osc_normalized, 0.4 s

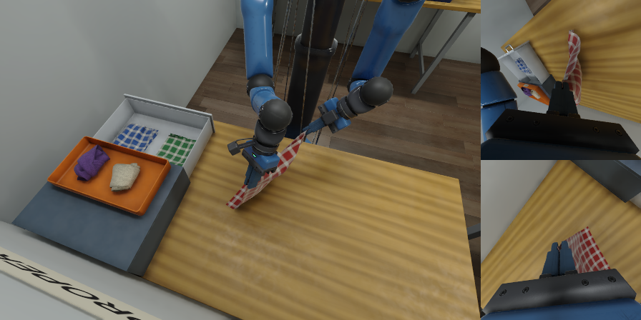R 612 -45 268, 40 -14 -91, -58 -81 -13, 6. L 365 71 267, 20 -64 -75, 56 70 -44, 2. Base. Camera 909 60 885, -49 -22 -84, -35 94 -4

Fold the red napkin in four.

[0.095, 0.198, -0.145, -0.016, 0.089, 0.046, 0.90, 0.083, 0.194, -0.152, 0.035, -0.005, -0.002, 0.94, 0.000, 0.000, 0.000]
